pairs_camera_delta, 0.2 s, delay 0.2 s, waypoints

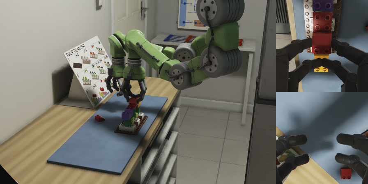R -94 10 1848, -2 94 34, 59 28 -75, 44, tips 18 -30 130, 18 30 131, -18 30 131, -18 -30 130. L -17 27 1686, -1 94 35, -96 -11 24, 25, tips 18 19 146, 18 -21 146, -18 -5 141, -18 5 141. Base. Camera 724, 1 -94 -34

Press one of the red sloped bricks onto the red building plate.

R: position x=+0 y=+0 z=+1 grip=-1 thumb thumb_x=+0 thumb_y=+0 thumb_z=+0 index index_x=+0 index_y=+0 index_z=-1 middle middle_x=+0 middle_y=+0 middle_z=+0 ring ring_x=+0 ring_y=-1 ring_z=+0 | L: position x=+0 y=+12 z=+2 rotation rx=-0.1 ry=+0.0 rz=-0.1 grip=-15 thumb thumb_x=+0 thumb_y=-30 thumb_z=-16 index index_x=+0 index_y=+44 index_z=-25 middle middle_x=+0 middle_y=+24 middle_z=-16 ring ring_x=+0 ring_y=-25 ring_z=-16 | base forward=+0 left=-1 turn_left=+0.0
